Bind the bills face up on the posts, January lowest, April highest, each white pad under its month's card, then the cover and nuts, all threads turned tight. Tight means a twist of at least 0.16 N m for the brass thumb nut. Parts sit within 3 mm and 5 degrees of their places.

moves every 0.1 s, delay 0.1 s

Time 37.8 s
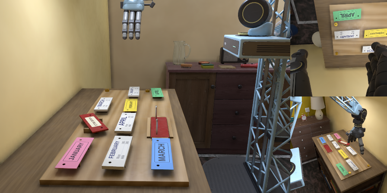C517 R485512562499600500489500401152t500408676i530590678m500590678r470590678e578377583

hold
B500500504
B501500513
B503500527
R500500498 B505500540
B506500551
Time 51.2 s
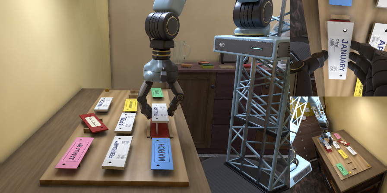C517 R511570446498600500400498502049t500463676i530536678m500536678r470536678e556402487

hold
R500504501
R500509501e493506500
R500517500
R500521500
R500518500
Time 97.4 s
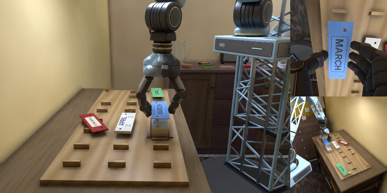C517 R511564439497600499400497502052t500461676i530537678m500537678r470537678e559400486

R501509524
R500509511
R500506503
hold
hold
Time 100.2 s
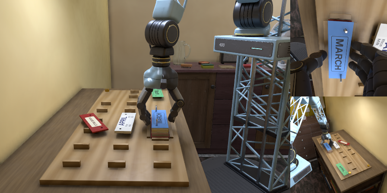C517 R511576446498600500400498502059t500458676i530540678m500540678r470540678e553406485

hold
R500495500t500497500i500503500m500503500r500503500
R499488500
R497477500t500497500m500503500r500503500e506486513
R491470500
R474475500500501500500i500501500
R457486498
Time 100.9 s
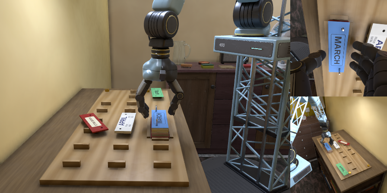C517 R509566446498600500400498502065t500455676i530543678m500543678r470543678e555401490

R448498498500502499500
R448504498500502499500
R457512498
R468518498500501501500
R483519499
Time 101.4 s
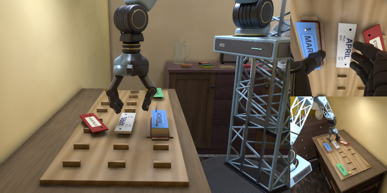C517 R484567445499600500400499504065t500455676i530543678m500543678r470543678e543412491

R494514500
R500508500
R500502500
R500500500500500500500
hold
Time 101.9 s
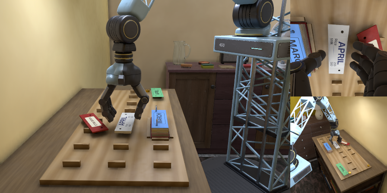C517 R481572445498600500400498505065t500455676i530543678m500543678r470543678e541415490

hold
R501503502
R502507504
R502513505
R502516505
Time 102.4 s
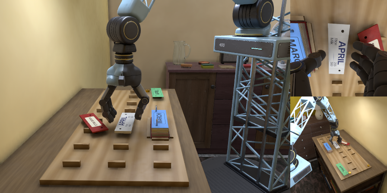C517 R482574446499600500400499505065t500455676i530543678m500543678r470543678e540416489

R502515503
R501510501
R500505500
hold
hold
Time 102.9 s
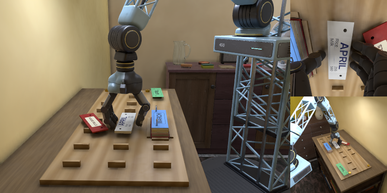C517 R482580447499600500400499505065t500455676i530543678m500543678r470543678e538419488

Rt500502500i500498500m500498500r500498500
Rt500505500i500495500m500495500r500495500
hold
Rt500505500i500495500m500495500r500495500
Rt500505500i500495500m500495500r500495500
Rt500505500i500495500m500495500r500495500
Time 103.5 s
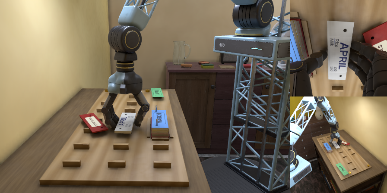C517 R482580447499600500400499505054t500460676i530537678m500537678r470537678e538419488

Rt500503500i500499500m500499500r500499500
Rt500505499i500498500m500498500r500498500
Rt500508498i500497499m500497499r500497499
Ri500496499
Rt500508498i500495499m500495499r500495499
hold
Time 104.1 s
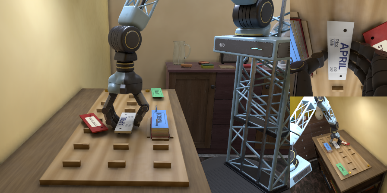C517 R482580447499600500400499505049t500463676i530535678m500535678r470535678e538419488

hold
R500495500
R500488500
R501477500
R505468500
R519466500
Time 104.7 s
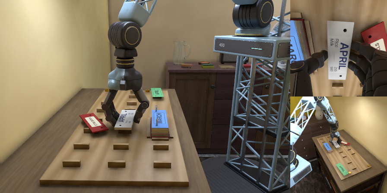C517 R483574447498600500400498505049t500463676i530535678m500535678r470535678e542413491

R533471499500499500500
R545483499500498500500
R549494499501498500500
R546502500
R537505499500499500500
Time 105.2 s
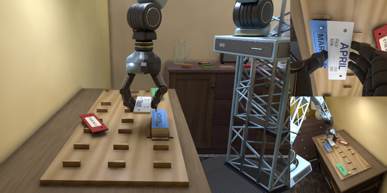C517 R502564446498600500400498503049t500463676i530535678m500535678r470535678e555401490

R524508500500499500500
R512509500
R504506500
hold
hold
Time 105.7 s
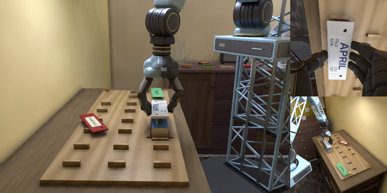C517 R511567446498600501400498502049t500463676i530535678m500535678r470535678e558401488

hold
R500503500
R500505500500500499500
R500508500
R499508500
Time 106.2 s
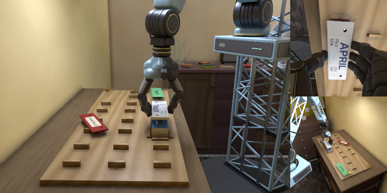C517 R511569446498600501400498502049t500463676i530535678m500535678r470535678e556402487

R500505500
hold
hold
hold
R500504500
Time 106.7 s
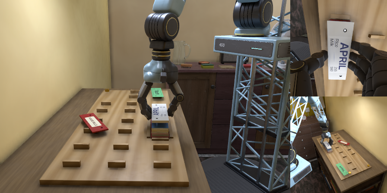C517 R511571446499600501400499502049t500463676i530535678m500535678r470535678e555403487

R500508500
R500510501
R500509501t500506499i500496499m500497499r500497499
Rt500502500i500499500m500499500r500499500
R500501500t500499500i500501500m500501500r500501500
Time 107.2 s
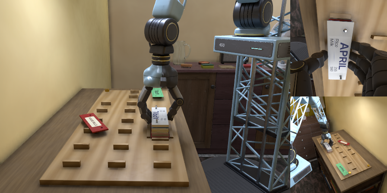C517 R511575446499600501400499502050t500462676i530535678m500535678r470535678e554406485

hold
Rt500499500i500501500m500501500r500501500
Ri500501500m500501500r500501500
R500500500t500497500i500503500m500503500r500503500
Rt500496500i500504500m500503500r500503500
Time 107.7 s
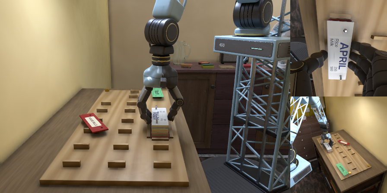C517 R511575446499600501400499502054t500460676i530537678m500537678r470537678e554406485

Rt500497500r500503500
Rm500502500
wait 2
R500494500t500497500i500503500m500504500r500504500
R500487501e503491508
R500477505t500497500e507484514
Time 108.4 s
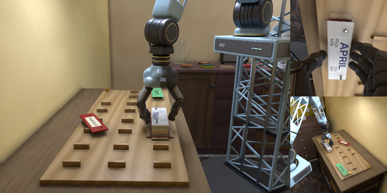C517 R511573446499600501400499502062t500457676i530542678m500542678r470542678e554404486

R500472514e509479519
R500478530e506479525
R501489545500499500500
R500497554
R500498555
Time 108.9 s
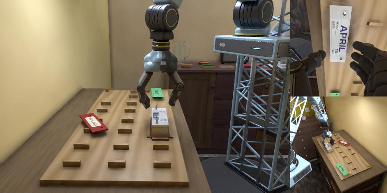C517 R511564460498600500400498501065t500455676i530543678m500544678r470544678e557394499

R501499554
R501500554500499499500
R501500554
R500500554
R501500554501499500500
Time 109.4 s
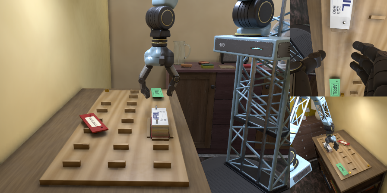C517 R512564489499600500400499500065t500455676i530543678m500544678r470544678e554389516

R501500554
R501499554
R500499554500500500500
R501500554500499499500
R501500554
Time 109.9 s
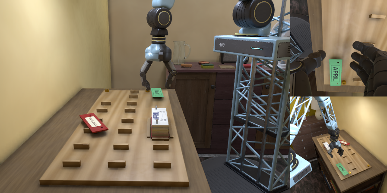C517 R512564518498600500400498499065t500455676i530543678m500544678r470544678e552387534

R500502554
R500505552
R501513543500499500500
R501520532
R500520517
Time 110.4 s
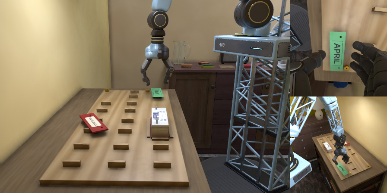C517 R512567543499600499400499497065t500455676i530543678m500544678r470544678e547389551

R499515506
R501507500
R501502500
R500500500
hold
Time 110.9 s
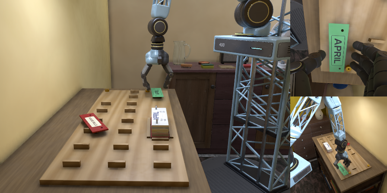C517 R513573546499600500400499497066t500455676i530543678m500544678r470544678e543392551

hold
hold
R501504501
R501509502
R502514503500499500500
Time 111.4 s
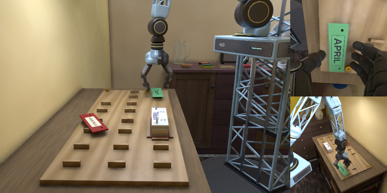C517 R513574546499600500400499497066t500455676i530543678m500544678r470544678e541394550

R501516503
R501515502
R501511501
R501506500
hold
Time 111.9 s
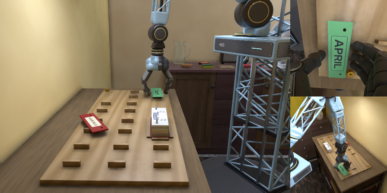C517 R513581547499600500400499496066t500455676i530543678m500544678r470544678e536399550

hold
Rt500502500i500498500m500499500r500498500
Rt500505500i500495500m500495500r500495500
hold
Rt500505500i500495500m500495500r500495500
Rt500504500i500496500m500495500r500496500
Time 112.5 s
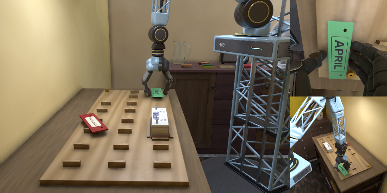C517 R513581547499600500400499496058t500458676i530539678m500540678r470539678e536399550

Rt500502500i500499500m500499500r500499500
Ri500499500m500499500r500499500
Rt500502500
hold
Ri500499500
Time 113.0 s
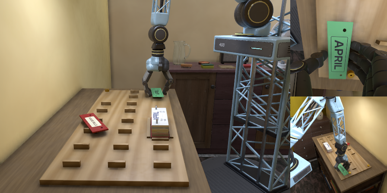C517 R513581547499600500400499496052t500461676i530537678m500537678r470537678e536399550

Rm500499500r500499500
hold
hold
R500494500
R500487500i500499500
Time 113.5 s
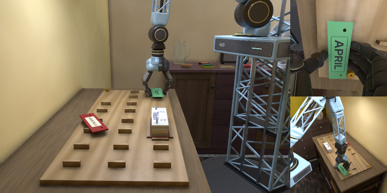C517 R513580547499600500400499496052t500461676i530536678m500537678r470537678e537398550

R500475499
R499466495
R499464480m500499500
R499471463e526481482
R499484451500501499500e514491471
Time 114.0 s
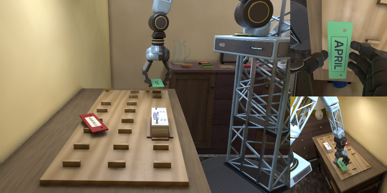C517 R513565539498600500400498496052t500461676i530536678m500537678r470537678e550387547

R499495447e505499465
R499500445500501500500e501503464
R499501444500501500500
R499500445
R499500445500501500500
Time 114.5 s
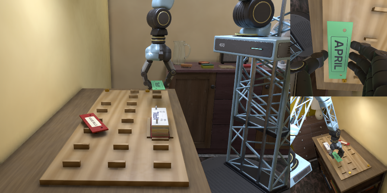C517 R512564511499600500400499498052t500461676i530536678m500536678r470537678e552387528

R499500445
R499500445499501500500
R499500446
R499500445499501501500
R500501445
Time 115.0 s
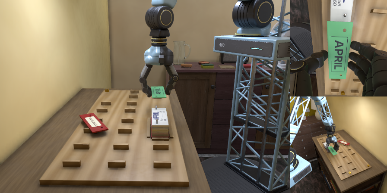C517 R512564482499600500400499500052t500461676i530536678m500536678r470537678e555391510

R499501445500501500500
R499500446500502500500
R499501446
R500503451
R499507459499501500500
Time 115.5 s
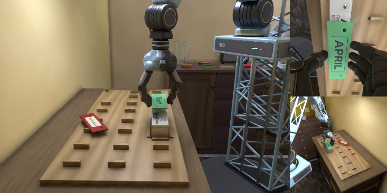C517 R512564454499600501400499502052t500461676i530536678m500536678r470537678e557397494

R499509474
R500510488
R500506497
hold
R500500500
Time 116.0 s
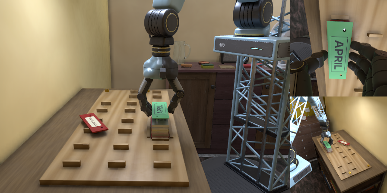C517 R511568446499600500400499503052t500461676i530536678m500536678r470537678e556401489

R500500500
hold
R499502500
R500505500500499500500
R500508500
R500509501
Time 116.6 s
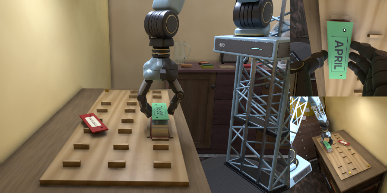C517 R511570446499600500400499502052t500461676i530536678m500536678r470537678e555402488

hold
hold
R500500500
hold
hold
R500502500
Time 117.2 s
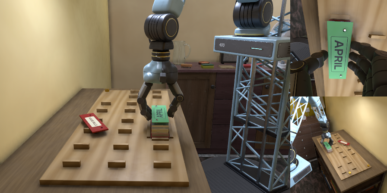C517 R511572446499600500400499502052t500461676i530536678m500536678r470537678e554403487

R500503500
R500505500
R500504500
hold
R500501500t500499500i500501500m500501500r500501500
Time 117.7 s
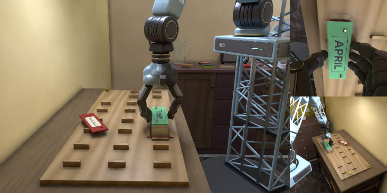C517 R511573446499600500400499502052t500461676i530536678m500536678r470537678e554405487

hold
Rt500498500i500502500m500502500r500502500
Rt500498500m500502500r500502500
Rt500496500i500504500m500503500r500503500
Rt500497500i500503500
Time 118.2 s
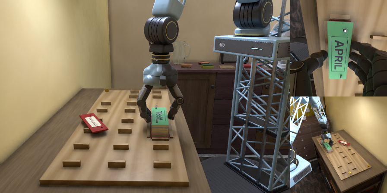C517 R511574446499600500400499502056t500459676i530538678m500539678r470539678e554405486

hold
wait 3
R500494500t500497500i500503500m500504500r500503500
R499487500t500493500i500507500m500507500r500507500
R494479500500496500500t500490500i500510500m500510500r500510500e502489513
R487477501500490500500t500490500i500510500m500509500r500509500
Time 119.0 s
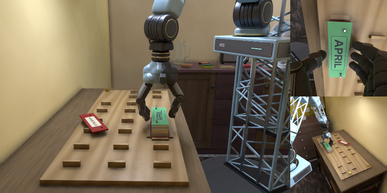C517 R511570446499600500400499502068t500454676i530545678m500545678r470545678e555402489

R480483501500479500500i500506500r500506500
R479492501500468500500
R478498500500461499500
R477499500500460499500
R477500501500461500500
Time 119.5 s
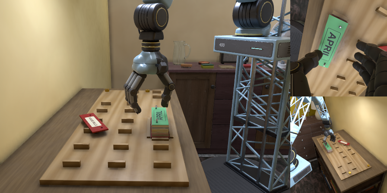C517 R501564446499600499412499453083t500446676i530552678m500552678r470552678e546403499

R477500500499461500500
R478501500499461499500
R476500501499461499500
R477501501500461500500
R477500500500461500500
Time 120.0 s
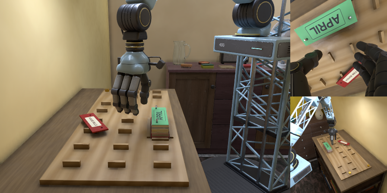C517 R489564447501600499465499406083t500445676i530552678m500552678r470552678e533410510

R478500500499461500500
R477500500499461500500
R477500501499461500500e478520522
R478500500500461500500
R477500501500461500500
